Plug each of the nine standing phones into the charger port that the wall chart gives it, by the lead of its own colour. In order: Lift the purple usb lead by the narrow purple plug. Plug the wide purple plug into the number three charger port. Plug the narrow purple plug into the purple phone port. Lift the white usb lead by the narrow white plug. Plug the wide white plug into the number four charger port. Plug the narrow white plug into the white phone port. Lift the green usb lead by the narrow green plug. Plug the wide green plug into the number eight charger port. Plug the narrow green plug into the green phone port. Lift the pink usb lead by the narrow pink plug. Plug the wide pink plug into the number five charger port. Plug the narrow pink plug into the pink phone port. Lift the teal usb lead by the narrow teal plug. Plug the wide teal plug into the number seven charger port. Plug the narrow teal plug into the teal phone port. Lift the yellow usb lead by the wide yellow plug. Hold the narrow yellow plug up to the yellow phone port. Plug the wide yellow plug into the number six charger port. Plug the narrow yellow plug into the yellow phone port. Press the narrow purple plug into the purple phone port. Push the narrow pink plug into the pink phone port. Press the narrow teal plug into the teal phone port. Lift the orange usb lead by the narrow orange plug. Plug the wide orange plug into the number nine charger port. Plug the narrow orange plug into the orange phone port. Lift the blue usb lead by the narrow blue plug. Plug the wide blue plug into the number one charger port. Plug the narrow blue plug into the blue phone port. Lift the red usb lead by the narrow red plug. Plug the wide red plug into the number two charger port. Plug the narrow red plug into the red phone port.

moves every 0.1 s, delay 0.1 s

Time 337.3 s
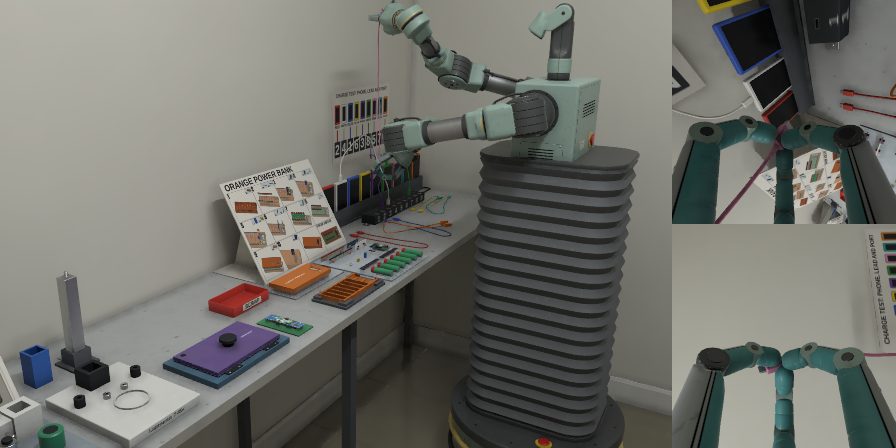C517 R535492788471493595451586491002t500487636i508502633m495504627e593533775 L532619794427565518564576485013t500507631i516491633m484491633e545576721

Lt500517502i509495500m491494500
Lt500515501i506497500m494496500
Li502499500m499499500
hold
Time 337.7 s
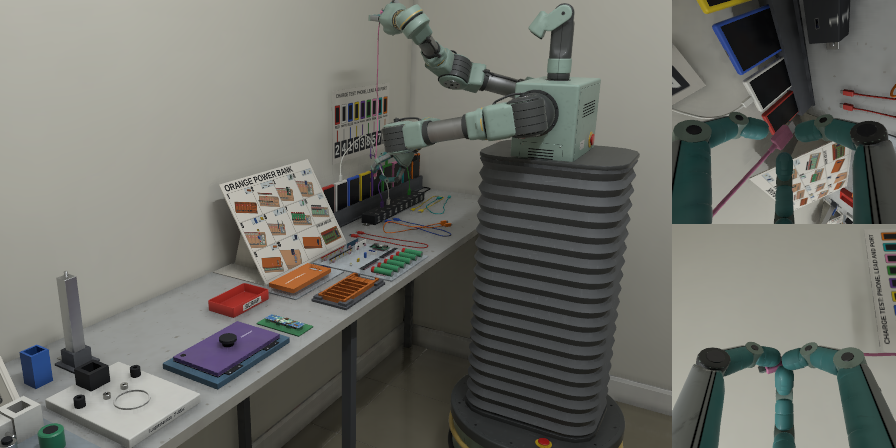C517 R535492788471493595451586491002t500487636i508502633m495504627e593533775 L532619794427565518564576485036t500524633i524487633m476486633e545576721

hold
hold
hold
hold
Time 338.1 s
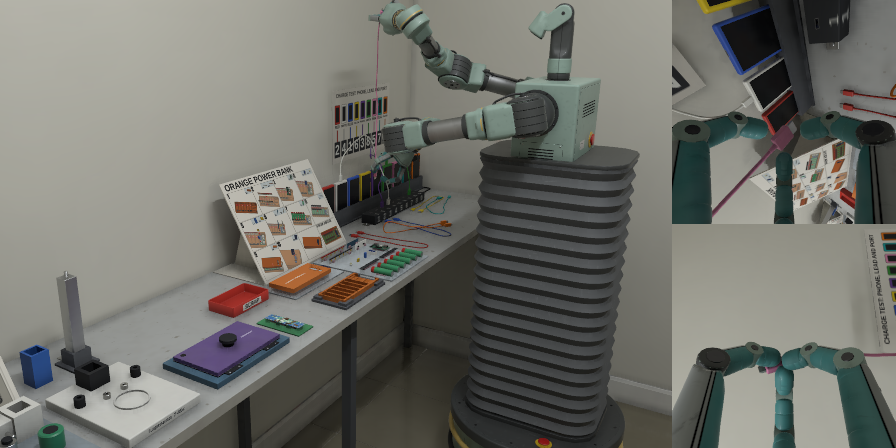C517 R535492788471493595451586491002t500487636i508502633m495504627e593533775 L532619794427565518564576485036t500526632i523487633m478487633e545576721

hold
hold
hold
hold
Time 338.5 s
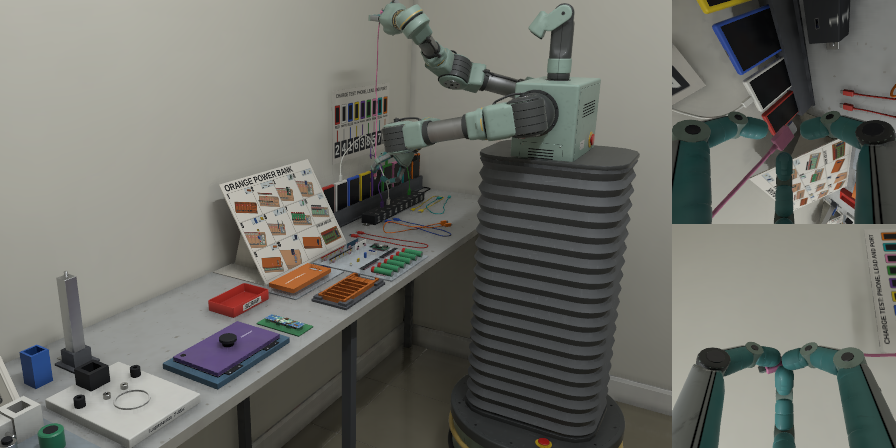C517 R535492788471493595451586491002t500487636i508502633m495504627e593533775 L532619794427565518564576485036t500526632i523487633m478487633e545576721

hold
hold
L501499499500503499500t500498500i498501499m502501499
L500499499500506499500t500494498i492504496m507504496
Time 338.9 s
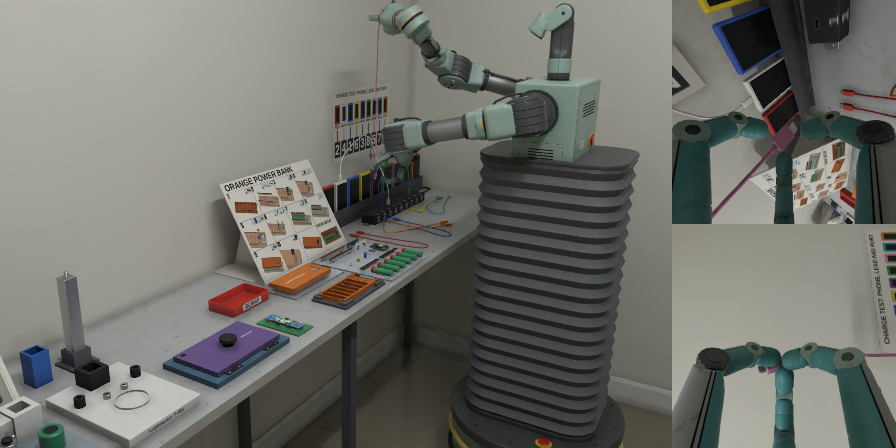C517 R535492788471493595451586491002t500487636i508502633m495504627e593533775 L532619794427565518564576485036t500526632i523487633m478487633e544576720

L500498499500506499500t500495500i495502500m505502500
Li496502501m504502501
L502498500t500498501i498501502
Lt500501500i499501500m501501500
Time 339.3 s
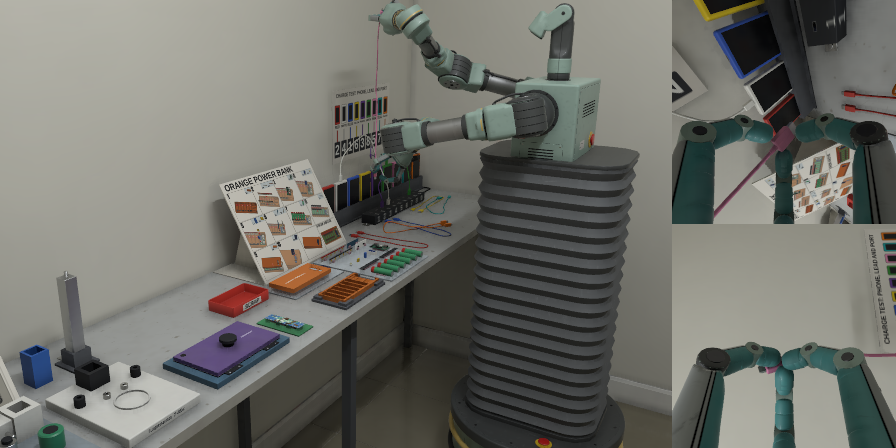C517 R534492788471493595451586491002t500487636i508502633m495504627e593533775 L532619793429566522564575481025t500521632i518490633m483490632e543576718

Lt500494497i490506494m510506494
Lt500498500i499500500m501501500
Lt500496498i495503497m505503497
Lt500501502i502498502m498497502
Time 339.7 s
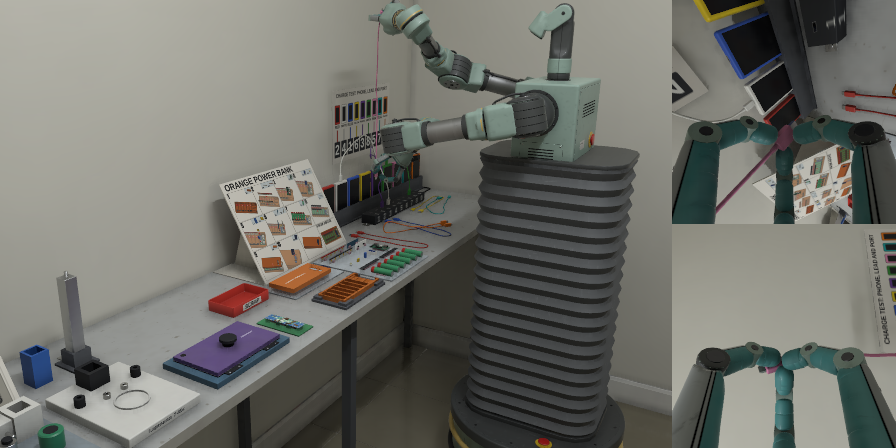C517 R535492788471493595451586491002t500487636i508502633m495504627e593533775 L532619794429566522564575481017t500517631i515493631m485493631e543576718

Li502498501
Li502497502m498497502
hold
Li500499500m499500500
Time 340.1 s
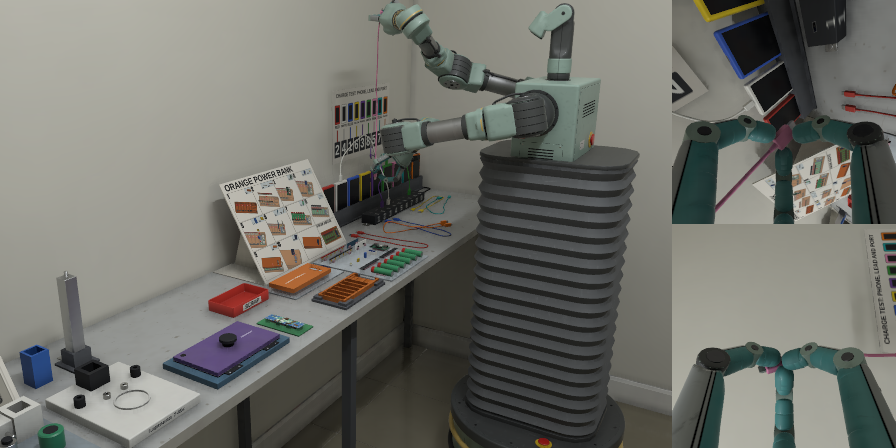C517 R535492788471493595451586491002t500487636i508502633m495504627e593533775 L532619793429566522564575481021t500518633i516490633m484490633e543576718

Li500501500
Lm500501500
hold
hold
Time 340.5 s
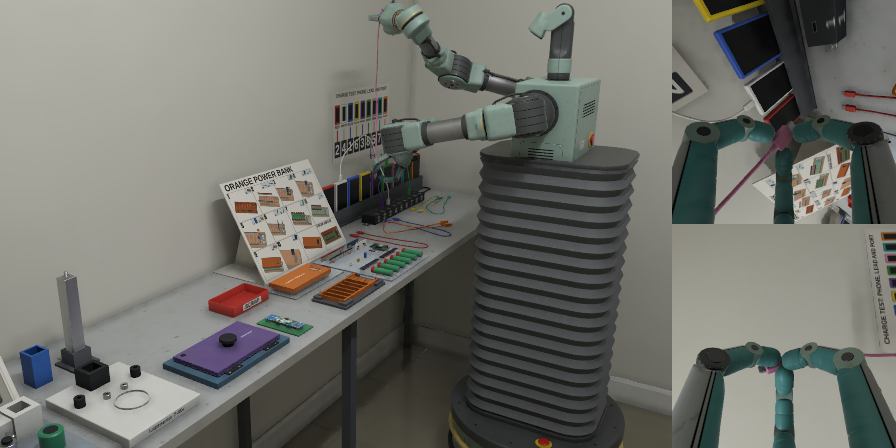C517 R535492788471493595451586491002t500487636i508502633m495504627e593533775 L532619793429566522564575481021t500518633i516491633m483491633e543576718

L500498500
L499499500
hold
L500499500
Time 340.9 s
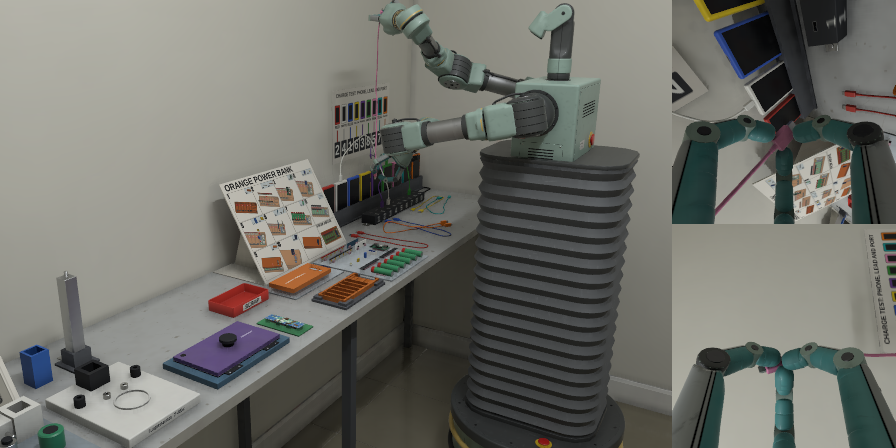C517 R535492788471493595451586491002t500487636i508502633m495504627e593533775 L532619794429566522564575481021t500519633i516491633m484491633e543576718

hold
hold
hold
Lt500495500i495502500m505503500
hold
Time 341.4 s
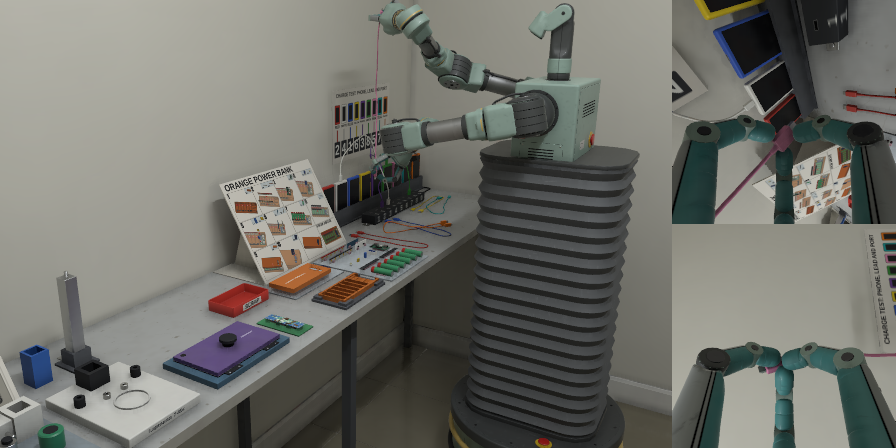C517 R535492788471493595451586491002t500487636i508502633m495504627e593533775 L531620794429566522564575481020t500518633i516491633m484491633e543576718

Lt500495500i495502500
Lt500495500i500500499m500499499
hold
Lt500495500
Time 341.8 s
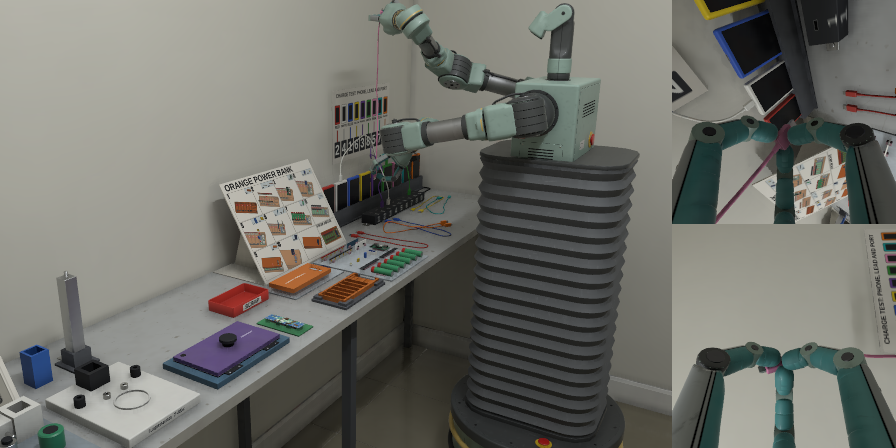C517 R535492788471493595451586491002t500487636i508502633m495504627e593533775 L531620794429566522564575481014t500511633i515492633m485492634e543576718

Lt500495500
Lt500495499
Lt500495495i491504494m509505494
Lt500490491i482510487m518510487
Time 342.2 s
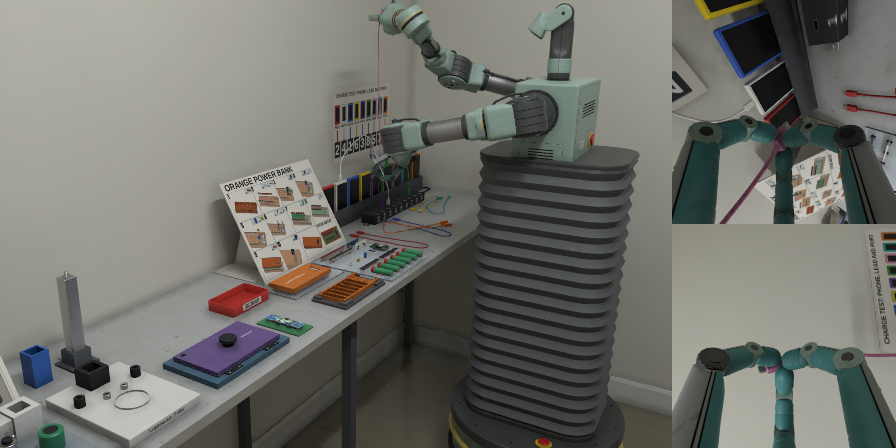C517 R535492788471493595451586491002t500487636i508502633m495504627e593533775 L531620794429566522564575481010t500506632i514492632m485492633e543576718

Lt500486486i476513478m524514478
Lt500486488i477512480m523512480
Li477512479m523512479
hold
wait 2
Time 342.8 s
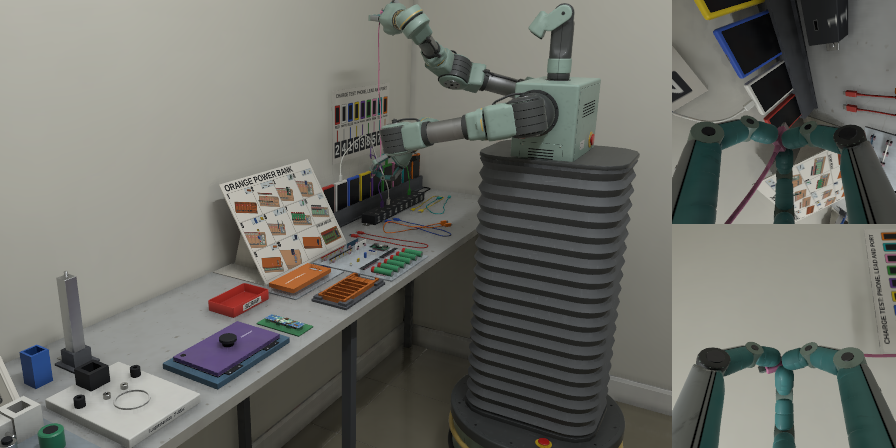C517 R535492788471493595451586491002t500487636i508502633m495504627e593533775 L531620794429566522564575481009t500506631i514493632m486492632e543576718

hold
R506502511498503503500 L493494492497507499500
R510507524495506507500 L483490483493515498500
R515516542492510514500 L469481470489525498500
R519523552490512519500 L462475463486533500500
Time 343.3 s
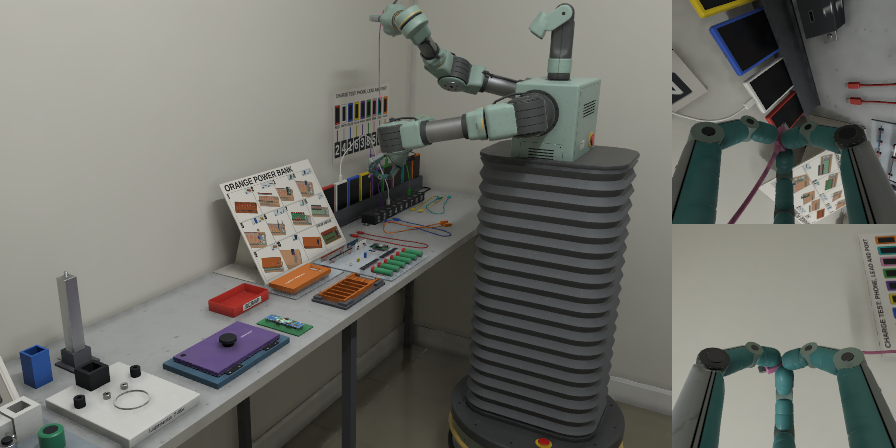C517 R537495795477496597444582490002t500487636i508502633m495504627e592537777 L526617789434569528561572467009t500506631i514493632m486493632e538573708

R521531558489513523500 L460466460485539503500
R522536557489513524500e499544522 L462461461485541506500
R523541553489511526500 L469456466485542510500
R523544548489510527500e503550516 L475453470486541513500
